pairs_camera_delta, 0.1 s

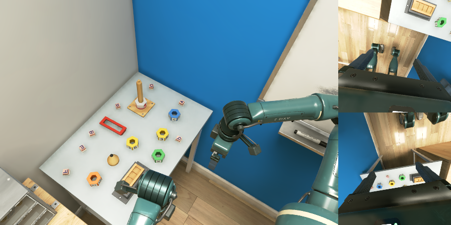R 164 126 815, -4 57 82, -52 69 -50, 110. L -35 271 680, -4 57 82, 52 -69 50, 110. Base. Camera 1018, 4 -57 -82

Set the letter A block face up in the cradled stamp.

R: position x=+0 y=+0 z=+1 rotation rx=-0.1 ry=+0.0 rz=+0.0 | L: position x=-1 y=-1 z=+1 rotation rx=-0.1 ry=+0.0 rz=+0.0 | base forward=+9 left=-13 turn_left=+2.3
